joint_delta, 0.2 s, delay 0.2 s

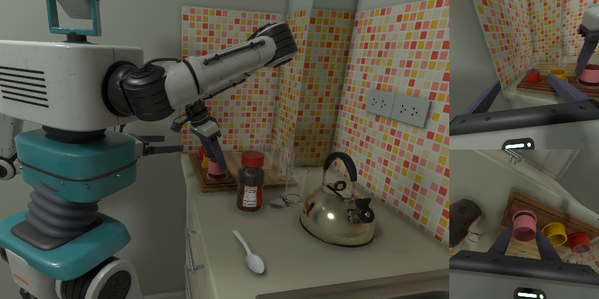R joints 116 35 -126 131 -109 75 -52, 413 -198 76, 36 -21 -91, 52 86 0, 59. L joints -6 26 -49 131 133 42 55, 436 26 99, 92 -36 -13, -36 -93 -1, 128. Torso joints 386. Base. Camera -403 -654 437, 84 45 -32, 48 -87 5

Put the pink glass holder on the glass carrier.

R485496493497481496510494 B500500500
